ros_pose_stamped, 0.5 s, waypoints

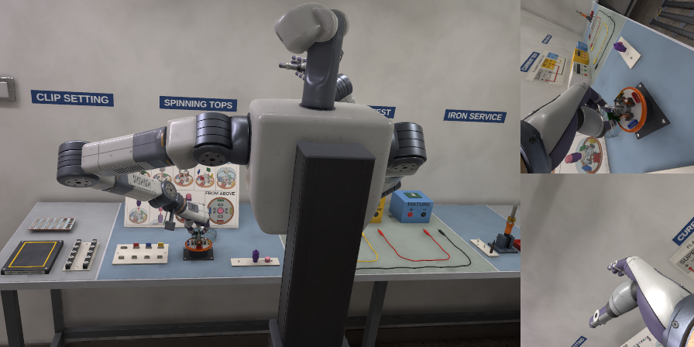R 570 -32 1430, 50 86 11, 86 -51 8, 96, tips 15 -12 123, 21 106 124, 4 106 125, -13 107 122, -28 104 102. L 452 246 868, 45 -4 -89, -7 99 -8, 6, tips 15 -32 125, 15 -62 125, 6 -43 72, -10 -40 64, -22 -39 57. Base. Camera -884 260 1594, 92 -14 -35, -13 -99 8
right_pose: {position: {x: 0.5699, y: -0.0319, z: 1.4304}, orientation: {x: -0.562, y: -0.356, z: -0.662, w: 0.346}}
right_gripper: {position: 0.0960}
right_thumb: {thumb_x: 0.0149, thumb_y: -0.0120, thumb_z: 0.1231}
right_index: {index_x: 0.0211, index_y: 0.1056, index_z: 0.1242}
right_middle: {middle_x: 0.0039, middle_y: 0.1063, middle_z: 0.1253}
right_ring: {ring_x: -0.0125, ring_y: 0.1067, ring_z: 0.1216}
right_little: {little_x: -0.0281, little_y: 0.1044, little_z: 0.1022}
left_pose: {position: {x: 0.4523, y: 0.2458, z: 0.8684}, orientation: {x: -0.041, y: 0.971, z: -0.032, w: 0.233}}
left_gripper: {position: 0.0056}
left_thumb: {thumb_x: 0.0151, thumb_y: -0.0321, thumb_z: 0.1246}
left_index: {index_x: 0.0153, index_y: -0.0621, index_z: 0.1251}
left_middle: {middle_x: 0.0061, middle_y: -0.0433, middle_z: 0.0716}
left_ring: {ring_x: -0.0097, ring_y: -0.0399, ring_z: 0.0637}
left_little: {little_x: -0.0216, little_y: -0.0392, little_z: 0.0572}
base: {forward: 0.0000, left: 0.0000, turn_left: 0.000}

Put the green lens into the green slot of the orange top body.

right_pose: {position: {x: 0.5700, y: -0.0319, z: 1.4303}, orientation: {x: -0.562, y: -0.356, z: -0.662, w: 0.346}}
left_pose: {position: {x: 0.4523, y: 0.2458, z: 0.8638}, orientation: {x: -0.041, y: 0.971, z: -0.032, w: 0.233}}
left_gripper: {position: 0.0000}
left_thumb: {thumb_x: 0.0152, thumb_y: -0.0356, thumb_z: 0.1238}
left_index: {index_x: 0.0155, index_y: -0.0595, index_z: 0.1245}
left_middle: {middle_x: 0.0060, middle_y: -0.0439, middle_z: 0.0720}
left_ring: {ring_x: -0.0098, ring_y: -0.0400, ring_z: 0.0636}
left_little: {little_x: -0.0214, little_y: -0.0392, little_z: 0.0571}
base: {forward: 0.0000, left: 0.0002, turn_left: 0.000}
